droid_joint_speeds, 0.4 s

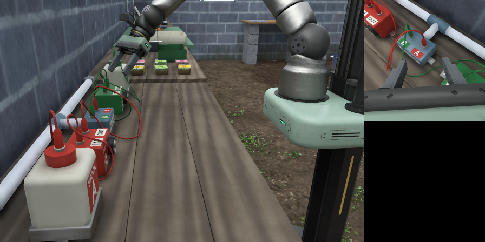R joints 57 41 43 103 30 30 -94, 619 -108 177, 51 49 -71, 70 -72 0, 64. Torso joints 520. Base. Camera 507 926 397, -9 -93 -37, -100 9 0

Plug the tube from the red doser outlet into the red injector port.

[0.15, -0.15, 0.04, 0.02, 0.01, 0.19, 0.00, 0.31, 0.000, 0.000, 0.000, 0.000]
